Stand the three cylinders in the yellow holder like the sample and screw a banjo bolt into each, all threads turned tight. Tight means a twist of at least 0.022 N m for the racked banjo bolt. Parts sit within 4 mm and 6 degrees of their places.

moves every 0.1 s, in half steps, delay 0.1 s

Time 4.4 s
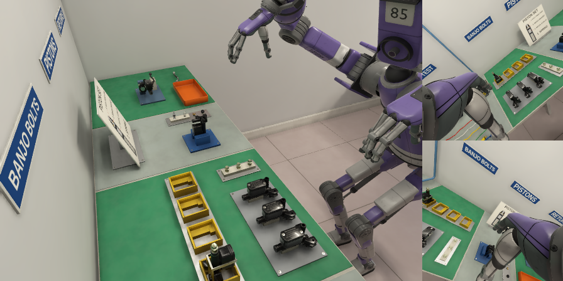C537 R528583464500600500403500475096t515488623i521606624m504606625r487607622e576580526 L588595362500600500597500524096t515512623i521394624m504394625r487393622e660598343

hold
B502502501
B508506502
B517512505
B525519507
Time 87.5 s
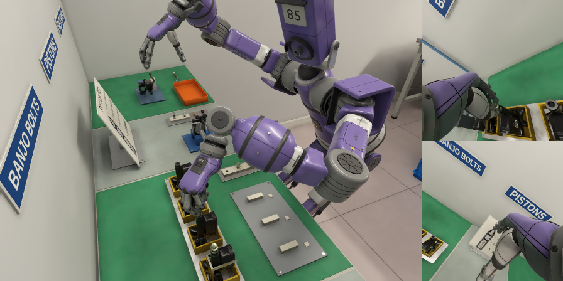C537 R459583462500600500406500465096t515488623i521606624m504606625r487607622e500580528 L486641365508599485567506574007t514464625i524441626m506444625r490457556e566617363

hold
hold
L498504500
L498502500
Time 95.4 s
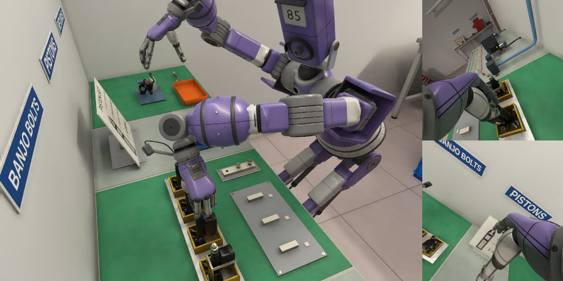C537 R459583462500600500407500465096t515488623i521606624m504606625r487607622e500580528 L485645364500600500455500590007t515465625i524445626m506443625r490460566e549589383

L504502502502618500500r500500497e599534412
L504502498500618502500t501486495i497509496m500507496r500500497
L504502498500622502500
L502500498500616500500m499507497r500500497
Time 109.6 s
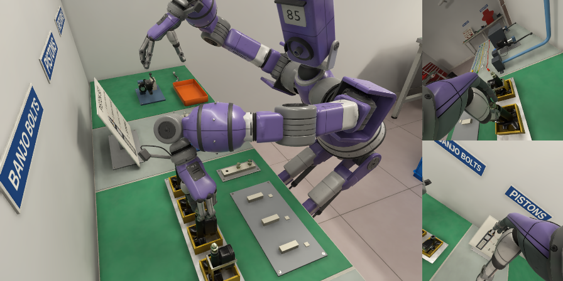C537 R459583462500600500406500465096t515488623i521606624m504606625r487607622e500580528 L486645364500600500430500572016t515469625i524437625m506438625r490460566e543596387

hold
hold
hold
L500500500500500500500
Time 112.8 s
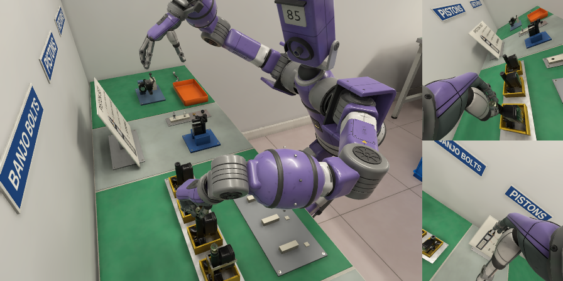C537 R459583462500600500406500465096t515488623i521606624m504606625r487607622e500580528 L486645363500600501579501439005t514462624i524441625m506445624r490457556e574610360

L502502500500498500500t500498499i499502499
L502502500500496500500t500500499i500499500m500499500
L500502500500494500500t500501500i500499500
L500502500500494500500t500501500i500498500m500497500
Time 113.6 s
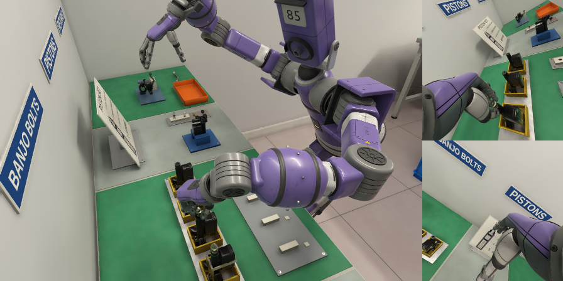C537 R459583462500600500406500465096t515488623i521606624m504606625r487607622e500580528 L486645363500600500586500449015t514467624i524436625m506439625r490458557e576610359

L502498502500404502500i500501500r500501505
L500498502500402502500r500501505
L498498504500404500500r500501504
L498500504500398500500m500501500r500501503
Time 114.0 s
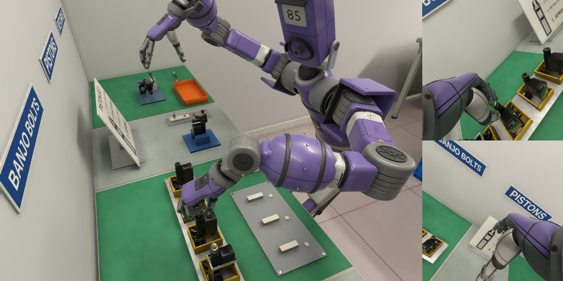C537 R459583462500600500406500465096t515488623i521606624m504606625r487607622e500580528 L487645363500600500599500516021t515471624i524435625m506435625r490459564e584608357

L498500502500394502500e455472518
L498500500500384500500
L496498500500382500500
L496500500500378500500e402482550
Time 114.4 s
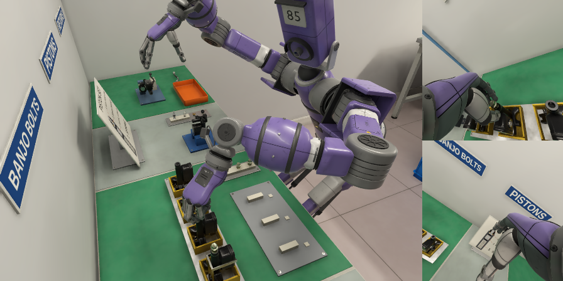C537 R459583462500600500406500465096t515488623i521606624m504606625r487607622e500580528 L486645364500600500567500574020t515471624i524435625m506435625r490460566e576603360

L498500500500378498500
L498502502500378498500e400468577
L500504504500380496500e407458590
L498496502500392498500e419472589
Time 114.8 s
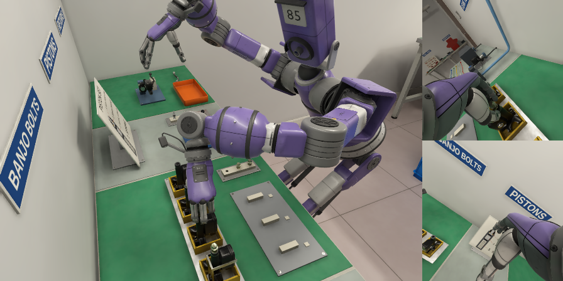C537 R459583461500600500406500465096t515488623i521606624m504606625r487607622e500580528 L486646364500600500473499596020t515471624i524435625m506435625r490460566e556599372

L498496500500410500500e430504576
L500500500500422500500e438512575
L500502500500452500500
L498496500498482500500
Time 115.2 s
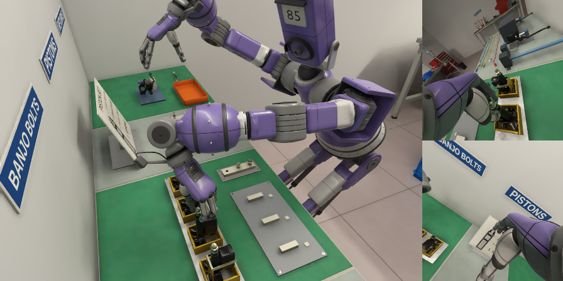C537 R459583462500600500406500465096t515488623i521606624m504606625r487607622e500580528 L486646364500600501423500564020t515471624i524435625m506436625r490460566e540597390

hold
hold
hold
hold
L500500500500502500500t500496500i500505500m500504500
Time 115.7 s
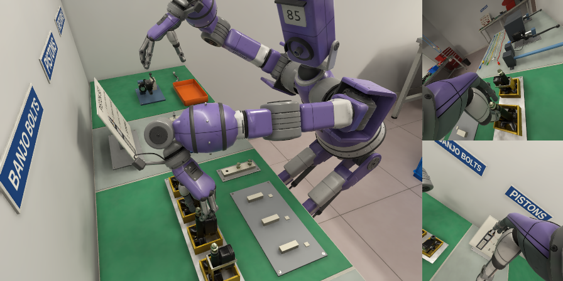C537 R459583462500600500406500465096t515488623i521606624m504606625r487607622e500580528 L485645364500600500419500558020t515471624i524435625m506436625r490460566e538598393

L500500500500504500500
L500500500500506500500i500506500m500504500
L500500500500506500500t500497500i500506500m500504500
L500500500500506500500t500497500i500506500m500504500
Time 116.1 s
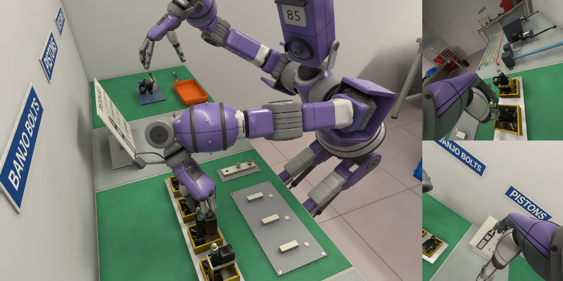C537 R459583462500600500406500465096t515488623i521606624m504606625r487607622e500580528 L485645364500600500420500560013t515467624i524440626m506439625r490460566e539597392

L500500500500514502500t500497500i500506499m500504500
L500500500500542502500t500502500i499501499m500504500e531466467
L500500500500570500500t500498500i499503499m500501500
L502500500500590500500t501492497i498505498m500502498r500500499
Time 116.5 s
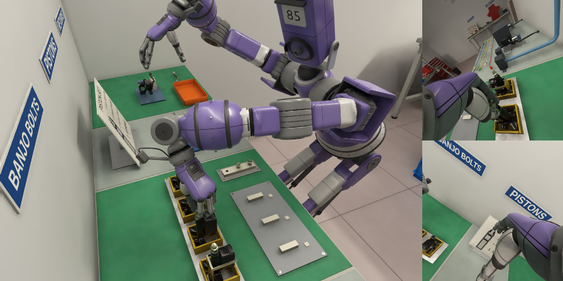C537 R459584462500600500406500465096t515488623i521606624m504606625r487607622e500580528 L485645364500600500436500577009t515467624i524444626m506444625r490460566e542594388

L502502502502606500500t501486496i498508498m500503498r500500497
L502502502502614500500t501485495i498508497m500505497e592504420
L502500502500618500500t501487496i498509497r500500497e595534416
L504500500500620500500r500500497
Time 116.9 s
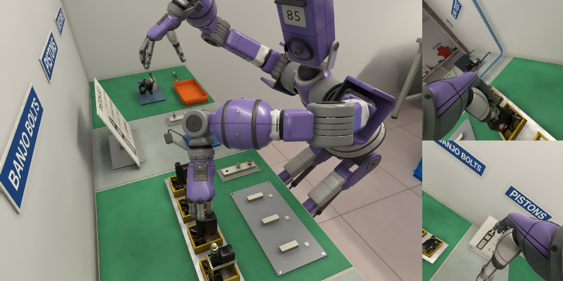C537 R459583462500600500406500465096t515488623i521606624m504606625r487607622e500580528 L486645364500600500509500600006t515464624i524444626m506444625r490460563e559589374

L504500498500620500500
L502502498500618500500r500500497
L502502498502608500500
L502502498502600500500r500499497e549526480
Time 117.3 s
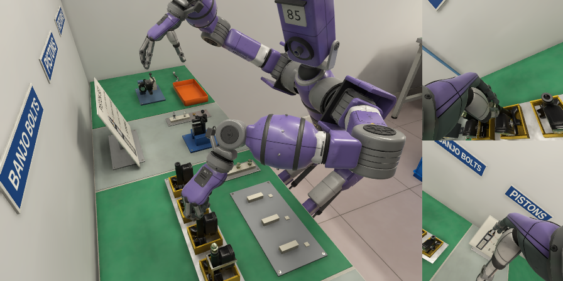C537 R459583462500600500406500465096t515488623i521606624m504606625r487607622e500580528 L486645364500600499582500557006t515464624i524444626m506444624r490460560e578597361

L502502496502598502500
L500502496502594500500
L498502496502592500500r500499499
Re500500500 L498500496502598500500e456546506
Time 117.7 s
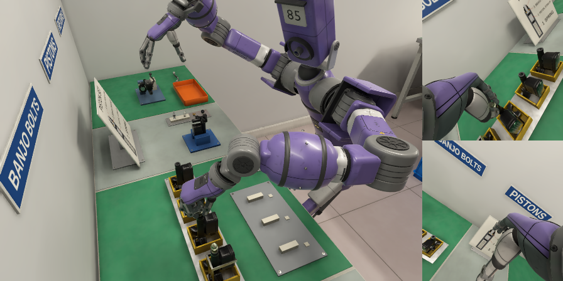C537 R459583462500600500406500465096t515488623i521606624m504606625r487607622e500580528 L486645364500600499599500489006t515465624i524444626m506444624r490459557e584603357

L500500496500594500500e435552513
L500502500502564500500r499499499
L500502502502524500500
hold
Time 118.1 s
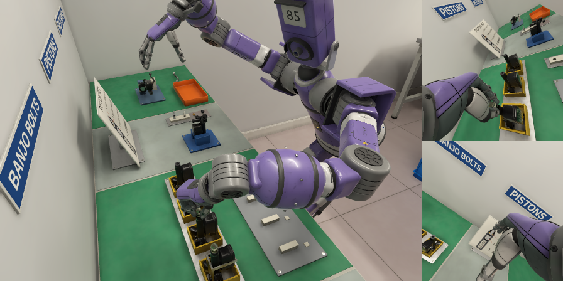C537 R459584462500600500406500465096t515488623i521606624m504606625r487607622e500580528 L486645363500600501579501439006t515465624i524444626m506444624r490458556e574611360

hold
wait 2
L500502498
hold
L500502498
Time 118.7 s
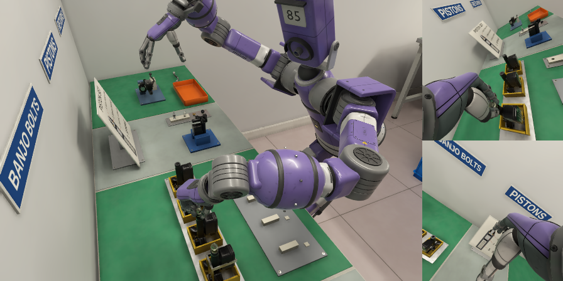C537 R459583462500600500406500465096t515488623i521606624m504606625r487607622e500580528 L486645363500600501579501439006t515464624i524444626m506444624r489457556e574611360

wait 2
L500502498498498500500t501493498i499505498m500502499
L500502498498496500500t500499500i500501500m500501500
L500502498500494500500t500501500i500499500m500499500
L500502500500486500500t500502500i500499500m500499500
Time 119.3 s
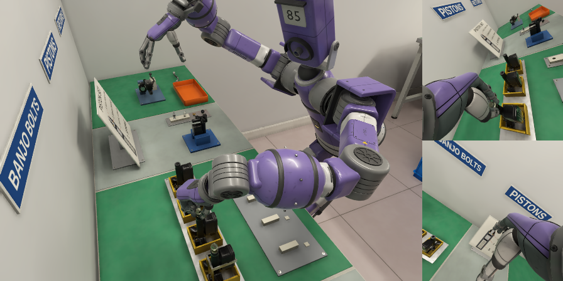C537 R459583462500600500406500465096t515488623i521606624m504606625r487607622e500580528 L486645363500600500580500440006t515465624i524444626m506443624r489457556e574611360

L500502500500454500500t500502500i499498500m500498500
L502502500500420500500t500503500i499497500m500497500
L502500502500404500500i499497500m500497500
L500498504500402500500t500501500e528478498
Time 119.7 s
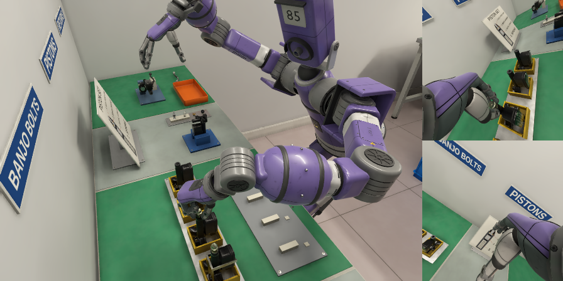C537 R459583462500600500406500465096t515488623i521606624m504606625r487607622e500580528 L486646363500600499595499469012t515467624i524441626m506441625r489457556e580610357

L498500502502402500500i500499499
L498500502500396502500t500499500
L498500502500390502500e459478515
L498498502500386500500i500499500r500501502
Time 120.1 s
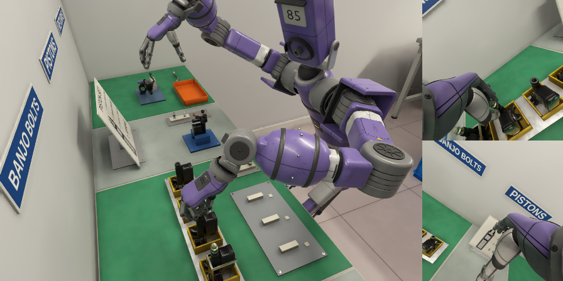C537 R459583462500600500406500465096t515488623i521606624m504606625r487607622e500580528 L486646363501600500595499532015t515469624i523439626m506439625r489457556e582606357

L498498500500380500500i500498500m500499500r500501505e413474539
L498500500500380500500t500501500
L498500500500380498500i500499500r501501506e399484561
L498502504500378496500r501501505e400470577
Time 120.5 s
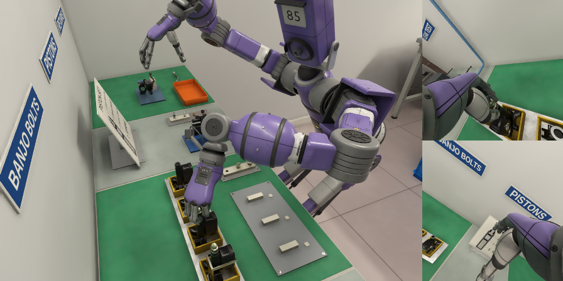C537 R459584462500600500406500465096t515488623i521606624m504606625r487607622e500580528 L486646363499600501529500596016t515468624i523437625m506438625r489458560e566602365

L498502504500378496500e407460590
L498498502500394500500e419472585
L498496500498412500500r500500501e430500576
L500500500500422498500e434516578
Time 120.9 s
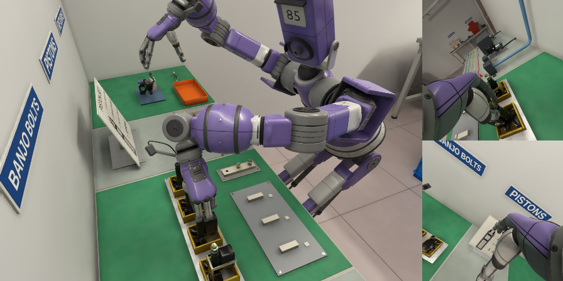C537 R459583462500600500406500465096t515488623i521606624m504606625r487607622e500580528 L486646364500600501446499584017t515469624i523437625m506438625r490459565e547596382

L500500502500448500500
Lr500500501
L500500498
L500500498
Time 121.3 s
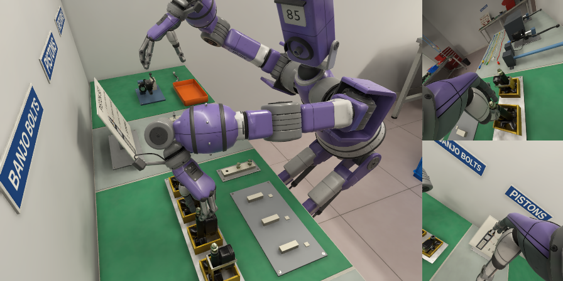C537 R459584462500600500406500465096t515488623i521606624m504606625r487607622e500580528 L485645364500600500418500558017t515469624i523437625m506438625r490459565e538598392

Lt500498500i500502500m500501500
L500500500500502500500t500496500i500505500m500504500
L500500500500504500500t500496500e502492500
L500500500500506500500t500496500i500505500m500504500e506490498
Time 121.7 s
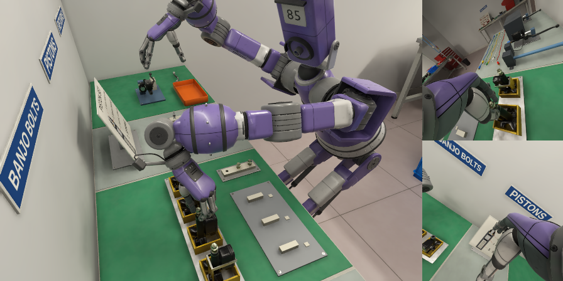C537 R459583462500600500406500465096t515488623i521606624m504606625r487607622e500580528 L485645364500600500419500559014t515467624i523439625m506439625r490459566e538598392

L500500500500512500500t500501500i500505500m500504500e509490489
L500500498500538500500t501500500i500502500m500499500
L500500500500568500500t501494498i500502499m500501499r500500499e554456451
L502500500500584500500t501487496i499503498m500503498r500500497
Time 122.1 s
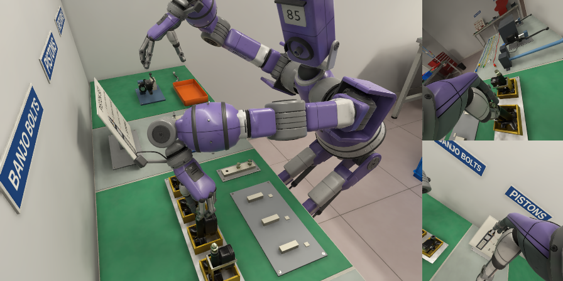C537 R459583462500600500406500465096t515488623i521606624m504606625r487607622e500580528 L485646364500600500428500570009t515467624i524443626m506442625r490459566e542595389

L504500500500600500500t501485495i499505497m499506497
L502502502502614500500i499506498r500500497e592496420
L502502502502622500500t500488496m500507497r500500497e599526414
L502500498500620500500e600546419
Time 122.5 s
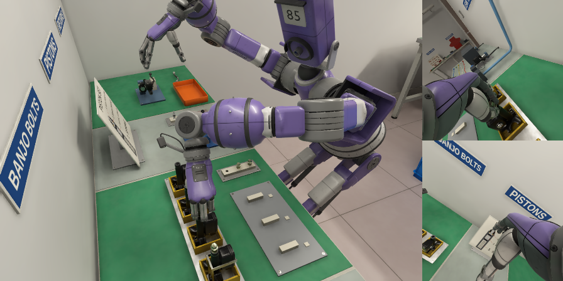C537 R459583462500600500406500465096t515488623i521606624m504606625r487607622e500580528 L486646364500600500492500600006t516463623i524443625m506442624r490459563e558589375

L502500498500622502500r500500497
L502500498502620502500t498489496i498508497m500504498r500500497
L502500496502612500500e575530466
L502500496500602500500t499489496i497510496m500503499r500499497
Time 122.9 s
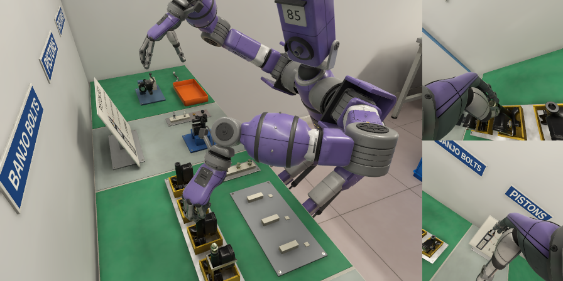C537 R459583462500600500407500465096t515488623i521606624m504606625r487607622e500580528 L486646364500600500573500568005t516463623i525442626m506445624r490459559e578598361

L500500496500600502500
L500500496502596502500
L498500496502594500500i498509497r499499499
Re500500498 L496500496502596500500e458538505
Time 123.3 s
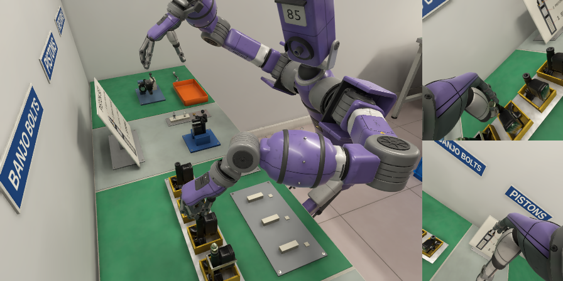C537 R459583462500600500406500465096t515488623i521606624m504606625r487607622e500580528 L487646363500600499600500502005t515463623i524443625m506444624r490458557e585603357

L496500498502598500500e437548515
L500502500502574502500
L500502502502534500500
hold
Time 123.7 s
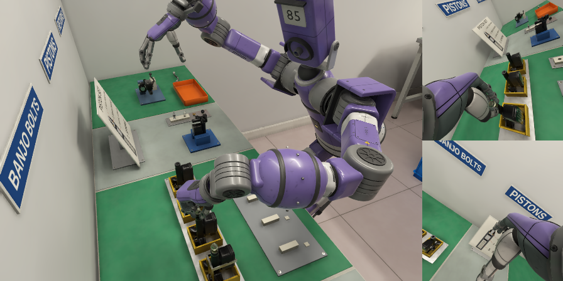C537 R459584462500600500406500465096t515488623i521606624m504606625r487607622e500580528 L486646363499600501581501441004t514463623i524443626m506444624r489457556e575611359

Lt502488496r500499500
Lt502489497i498508497m500503499
L500500500498498500500t501495499i499504499m500501500
L500500500498496500500t499500500i500499500m500499500r500501500
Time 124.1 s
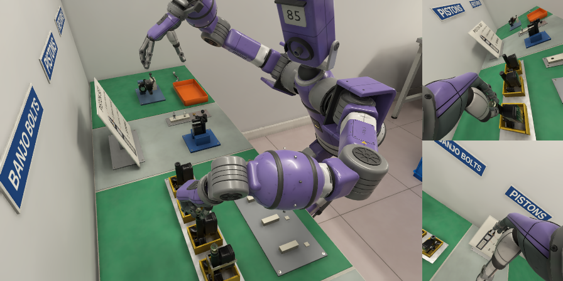C537 R459583462500600500406500465096t515488623i521606624m504606625r487607622e500580528 L486646363500600501579501438004t515463623i525443626m506444624r489457556e573611360

L500500498500494500500t500501500
L500502498500490500500t500502500i500499500m500498500
L502502500500464500500t500502500i500498500m500498500
L502500500500428498500t500503500m500497500
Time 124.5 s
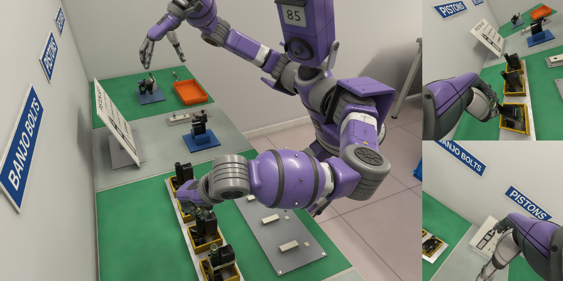C537 R459583462500600500406500465096t515488623i521606624m504606625r487607622e500580528 L486646363500600500581500442008t515464624i525441626m506443624r489458556e575611359

L502500500500406500500t500501500i499498500
L500500502500404502500i499499499
L500500504502404502500
L500500504502400500500e487474507
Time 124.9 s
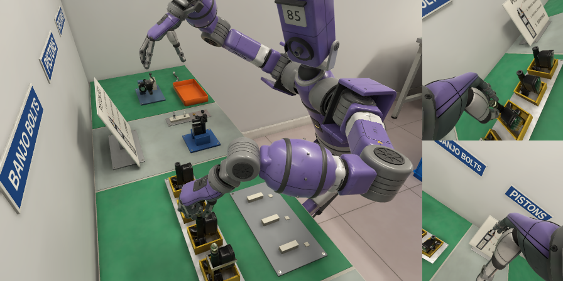C537 R459583462500600500406500465096t515488623i521606624m504606625r487607622e500580528 L486646363500600499600500491013t514467624i525438626m506440624r489458556e584609357

L498498502500390500500
L498498502500384500500i500501500
L496500502500382500500i500499500r500500501
L496500500500380498500t500501500m500499500r500501504e407482546
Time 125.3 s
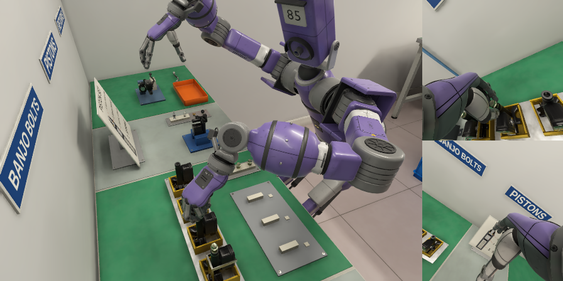C537 R459583462500600500406500465096t515488623i521606624m504606625r487607622e500580528 L486646364500600501571500570013t515466624i524438625m506440624r489458556e577604359

L498500500500380498500t500502500i500499500m500499501r500501505
L498502502500378498500m500499501r501501505e401472570
L498504504500378496500e405454588
L498498502498392498500e417464587
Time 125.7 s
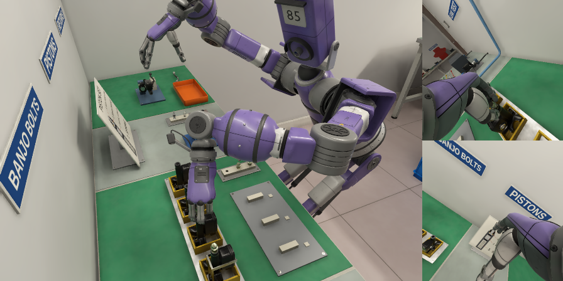C537 R459583462500600500406500465096t515488623i521606624m504606625r487607622e500580528 L486646364499600501490499600016t514468624i524437625m506439625r490459561e557600371

L498496500498406500500m500499500r500501502e430486580
L500500500500420500500r500501503e436510572
L500500500500438500500e447516563
L498500500500470500500
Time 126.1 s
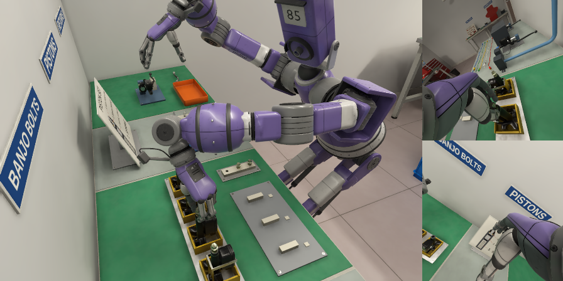C537 R459583462500600500406500465096t515488623i521606624m504606625r487607622e500580528 L486646364500600500427500568016t514468624i524437625m506438625r490460564e541596388

Lt501501500r500500501
hold
hold
L500500500500504500500t500496500i499504500m500505500r500500501
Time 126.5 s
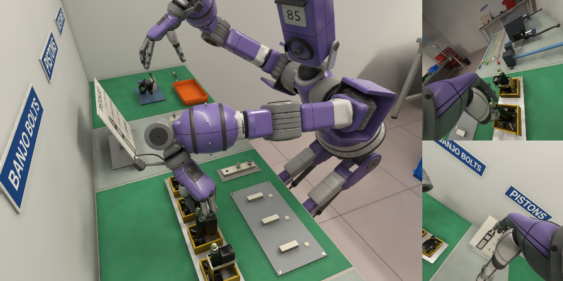C537 R459583462500600500406500465096t515488623i521606624m504606625r487607622e500580528 L485646364499600500418500558016t515469624i524437625m506438625r490460565e538598393

L500500500500506500500t500496500
L500500500500506500500i500504500m500505500
L500500500500512500500i500504500m500505500
L500500500500540500500t500502500i500504500m501500500
